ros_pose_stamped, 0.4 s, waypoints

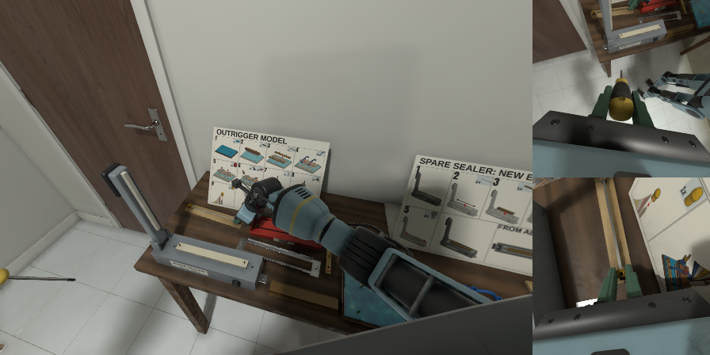R 599 -2 30, 27 45 -85, 86 -51 0, 15. L 316 390 352, 27 -39 -88, -82 -57 0, 33. Base. Head -10 41. Camera 108 -15 642, 74 -14 -66, -18 -98 0
right_pose: {position: {x: 0.5991, y: -0.0025, z: 0.0297}, orientation: {x: -0.835, y: -0.476, z: -0.239, w: 0.135}}
right_gripper: {position: 0.0152}
left_pose: {position: {x: 0.3156, y: 0.3896, z: 0.3523}, orientation: {x: 0.859, y: -0.450, z: 0.217, w: 0.112}}
left_gripper: {position: 0.0327}
base: {forward: 0.0000, left: 0.0000, turn_left: 0.000}
head: {pan: -0.182, tilt: 0.715}

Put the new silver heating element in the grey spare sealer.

right_pose: {position: {x: 0.5983, y: -0.0017, z: 0.0398}, orientation: {x: -0.835, y: -0.476, z: -0.239, w: 0.135}}
right_gripper: {position: 0.0002}
left_pose: {position: {x: 0.3155, y: 0.3896, z: 0.3526}, orientation: {x: 0.859, y: -0.450, z: 0.217, w: 0.112}}
left_gripper: {position: 0.0000}
base: {forward: -0.0001, left: 0.0001, turn_left: 0.000}
head: {pan: -0.183, tilt: 0.714}
